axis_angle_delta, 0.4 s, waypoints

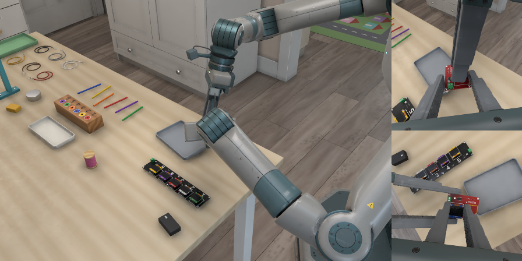R 627 128 883, 20 29 -94, 25 -94 -24, 26. L 629 145 865, 20 -73 -66, -97 -26 -1, 49. Camera 502 1021 1581, 14 -77 -62, -99 -14 -4

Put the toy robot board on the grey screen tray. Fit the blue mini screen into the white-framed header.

right position: 0.0 0.1 -0.3; rotation: -0.86 0.05 -0.51 0.4; gripper: 1.6
left position: 0.0 0.0 0.0; gripper: 3.9
